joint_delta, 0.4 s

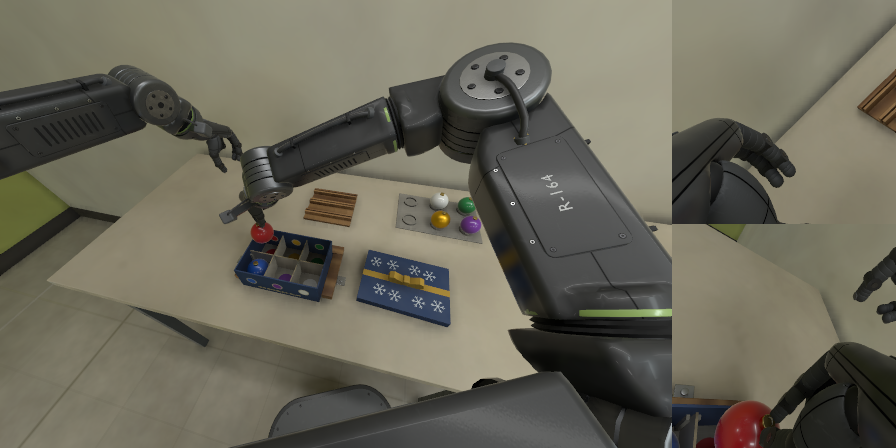R joints 112 8 -115 99 71 -49 73, 508 98 141, 0 0 -100, 87 50 0, 1, tips 13 29 104, 14 47 106, 6 37 56, -8 35 50, -18 34 45. L joints 111 38 -108 82 96 -52 17, 638 152 222, 0 -1 -100, -89 46 0, 38, tips 13 -14 104, 20 -64 105, 5 -64 105, -8 -34 56, -18 -33 50. Torso joints 619. Base. Camera 132 -13 527, 65 -12 -75, -18 -98 0

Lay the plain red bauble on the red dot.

R482496492493477508509499t501505498i501495498m500500500r500500500l500500500 L500500500499500500499501t500500500i500500500m500501500r500500501l500500500
